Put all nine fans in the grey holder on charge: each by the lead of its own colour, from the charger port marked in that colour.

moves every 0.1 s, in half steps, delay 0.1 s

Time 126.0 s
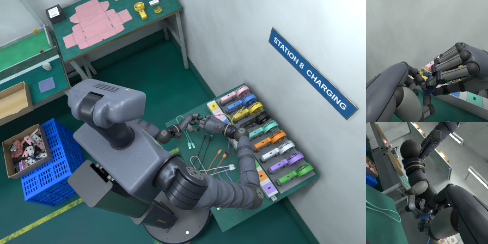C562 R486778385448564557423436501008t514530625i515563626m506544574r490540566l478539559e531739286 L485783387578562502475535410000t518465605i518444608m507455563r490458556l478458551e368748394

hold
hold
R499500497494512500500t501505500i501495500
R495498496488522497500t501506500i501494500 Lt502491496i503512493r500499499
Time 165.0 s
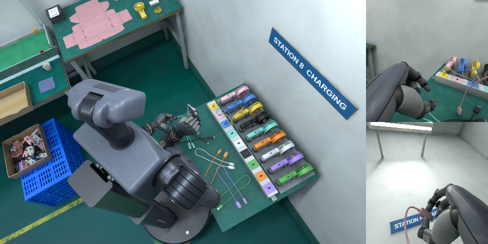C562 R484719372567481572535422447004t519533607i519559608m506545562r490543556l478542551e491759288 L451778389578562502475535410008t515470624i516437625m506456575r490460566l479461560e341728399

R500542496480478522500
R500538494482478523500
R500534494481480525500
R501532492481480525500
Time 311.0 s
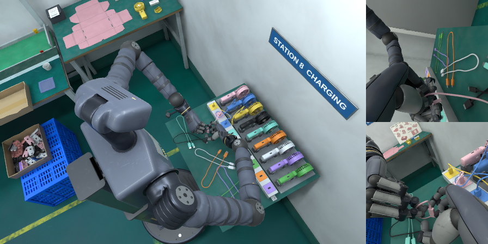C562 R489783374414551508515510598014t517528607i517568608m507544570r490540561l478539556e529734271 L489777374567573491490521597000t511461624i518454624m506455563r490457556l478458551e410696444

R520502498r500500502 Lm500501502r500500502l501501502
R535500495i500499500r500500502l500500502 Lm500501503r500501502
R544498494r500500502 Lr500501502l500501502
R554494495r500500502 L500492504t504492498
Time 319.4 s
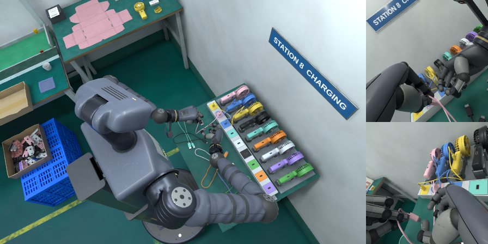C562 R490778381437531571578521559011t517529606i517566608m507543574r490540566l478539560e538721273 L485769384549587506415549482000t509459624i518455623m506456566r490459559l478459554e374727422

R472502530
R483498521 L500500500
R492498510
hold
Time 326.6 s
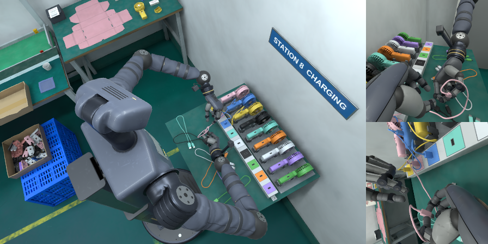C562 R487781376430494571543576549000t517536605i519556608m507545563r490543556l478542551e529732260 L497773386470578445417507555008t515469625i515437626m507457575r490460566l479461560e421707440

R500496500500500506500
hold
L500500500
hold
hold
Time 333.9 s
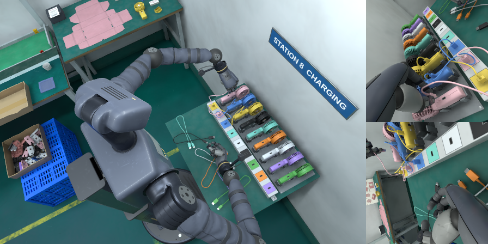C562 R494777358430491571539578549012t517528606i518566608m506543574r490540566l478539559e526728240 L525774432515598509450499587000t514462625i517445626m506457567r490459560l479460554e435703437

L496522505490474504500e493506501
L494526504490476504500
L495522502492484503500
L497514501495492502500
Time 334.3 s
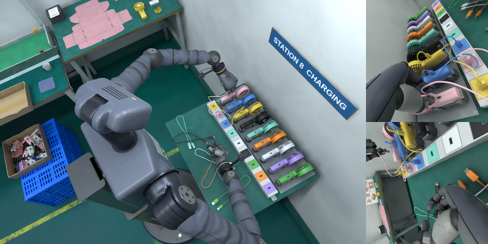C562 R494777358430491571539578549012t517528606i518566608m506543574r490540566l478539559e526728240 L524779433511599505437503578000t514462625i517445626m506457567r490459560l479460554e434704437

hold
hold
hold
L501502498501498498500
L501504498
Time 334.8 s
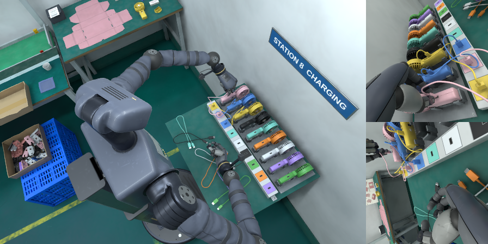C562 R494777358430491571539578549012t517528606i518566608m506543574r490540566l478539559e526728240 L524780433510599504436504577000t514462625i517445626m506457567r490459560l479460554e434705437

L503508499
L504508500
L502508501
L497508501
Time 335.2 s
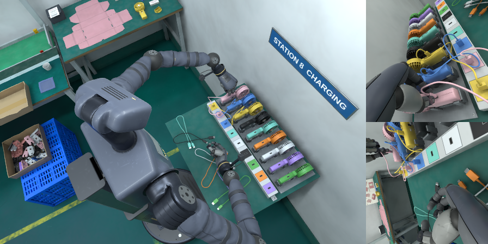C562 R494777358430491571539578549012t517528606i518566608m506543574r490540566l478539559e526728240 L524781433511599504435504576000t514462625i517445626m506457567r490459560l479460554e434706436

Lt502489497i501511497r499499499l500500499
Lt502488496i501512496m500499499r499499498l500499499
Lt502487496i502513495m500499498l500499498
Lt502486496i502514495m500499498r500499498
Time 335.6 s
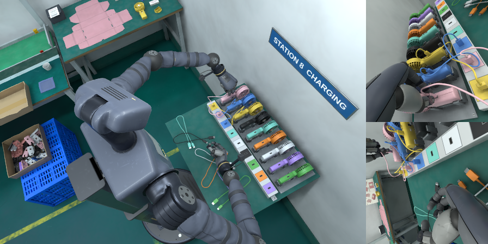C562 R494777358430491571539578549012t517528606i518566608m506543574r490540566l478539559e526728240 L524781433511599504435504576000t514462625i516445627m506456566r490458559l478460554e434706436

Lt503485495i503515495m500499498r500499498l500499498
Lt503484495m500500498r500499498
hold
Li501516494m500500499
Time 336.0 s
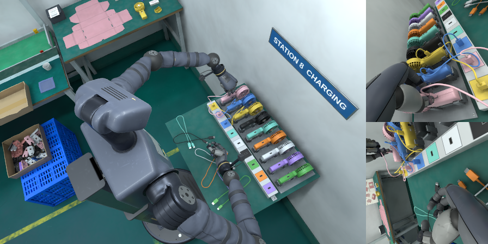C562 R494777358430491571539578549012t517528606i518566608m506543574r490540566l478539559e526728240 L524781433511599504435504576000t513461625i518445627m506455564r490457557l478458551e434706436

hold
hold
hold
hold
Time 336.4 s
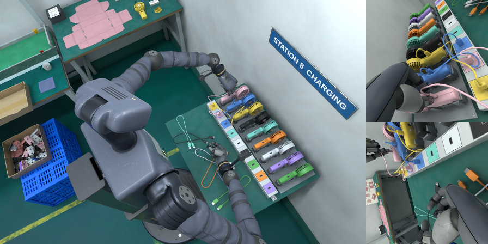C562 R494777358430491571539578549012t517528606i518566608m506543574r490540566l478539559e526728240 L524781433511599504435504576000t513462625i517446626m506455563r490457556l478458551e434706436

L497506501t504479492i503521491
L497506501502498501500t505475490i504525489
L497508501
L497510503
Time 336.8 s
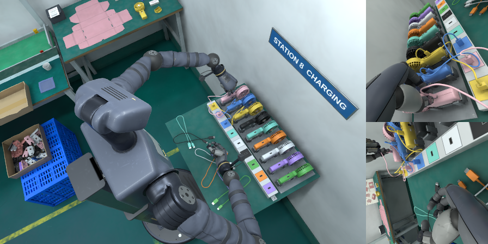C562 R494777358430491571539578549012t517528606i518566608m506543574r490540566l478539559e526728240 L524781433511599505434504575000t512461625i516446626m506455563r490457556l478458551e434706436

L497512503
L497514503
L496514505499500502500
hold
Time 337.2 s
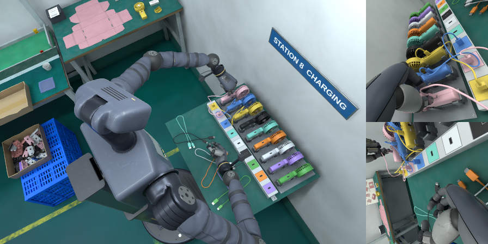C562 R494777358430491571539578549012t517528606i518566608m506543574r490540566l478539559e526728240 L524782433511599505434504575000t511461625i516446626m506455563r490457556l478458551e434707436

L497512503
hold
Lt507471487i506529486
L497512503502496501500t507465483i507535481
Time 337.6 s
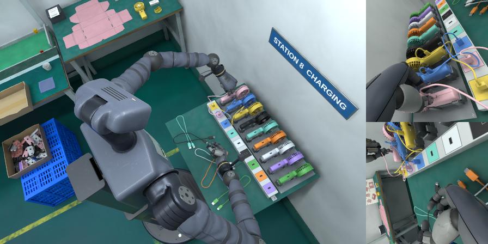C562 R494777358430491571539578549012t517528606i518566608m506543574r490540566l478539559e526728240 L524782433511599504434504575000t511461625i516446626m506455563r490457556l478458551e434707436

L495512502500494500500t508464482i508536480
L494516504499494502500
L494520504501494503500
L494522504
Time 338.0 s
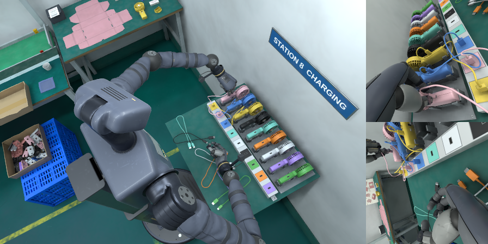C562 R494777358430491571539578549012t517528606i518566608m506543574r490540566l478539559e526728240 L524782433511599504431505572000t510460624i516446626m506455563r490457556l478458551e433707436

L493526506
L494530508
L492532508
hold
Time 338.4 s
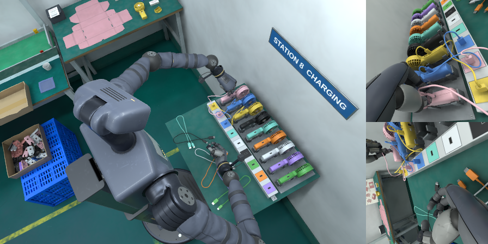C562 R494777357430491571539577549012t517528606i518566608m506543574r490540566l478539559e526728240 L524783433512599505430505572000t508459624i516446626m506455563r490457556l478458551e433707436

L492526508
hold
hold
L493520506501508503500t510473488i506530485
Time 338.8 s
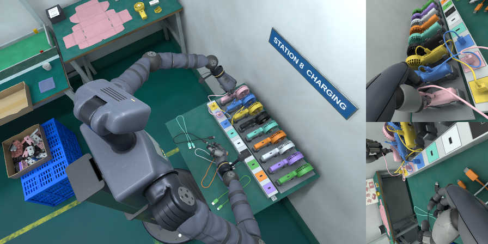C562 R494777357430491571539577549012t517528606i518566608m506543574r490540566l478539559e526728240 L524783433512599505430505572000t508459624i516446626m506455563r490457556l478458551e433708436

L494514504501514503500t509478491i504525489
L496510505501518503500t509481493i504521491
L497506503501518503500t508484495i503519493
Lt507486496i502517494
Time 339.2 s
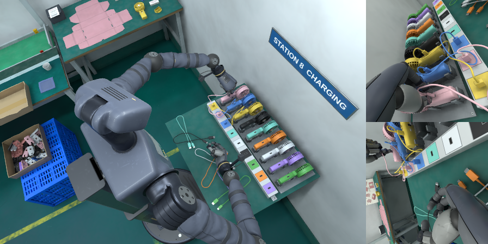C562 R494777358430491571539578549012t517528606i518566608m506543574r490540566l478539559e526728240 L524783433512599504438504578000t509459624i516445627m506455563r490457556l478458551e434708435

L497506501499504502500t507487496i503516494
Lt506487496i502514495
Li502513496
Lt506487496i502511496
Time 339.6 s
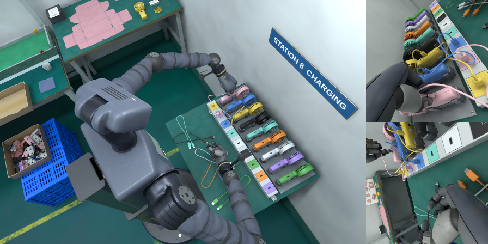C562 R494777358430491571539578549012t517528606i518566608m506543574r490540566l478539559e526728240 L524783433511599503440504580000t510462625i516447626m506455563r490457556l478458551e436708435

Lt506485496i502513496
Lt506484495i502514495
hold
L498500504
